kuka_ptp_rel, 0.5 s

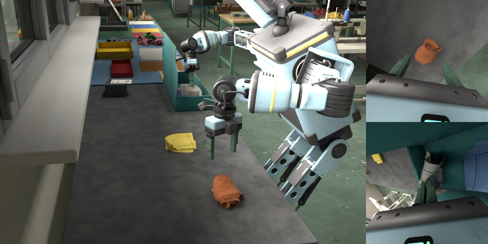R joints 112 84 -88 114 114 -72 25, 413 -349 124, 1 50 -87, 0 -87 -50, 4. L joints 134 72 -104 97 95 -92 -42, 483 463 161, 0 1 -100, -92 -40 0, 80. Torso joints 398. Base. Camera 801 1470 710, -17 -90 -40, -98 18 2

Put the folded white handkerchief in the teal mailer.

R: PTP_REL {A1 -2.76, A2 1.47, A3 -0.86, A4 -3.85, A5 1.46, A6 0.95, A7 -6.83}
R: GRIP(6.2)
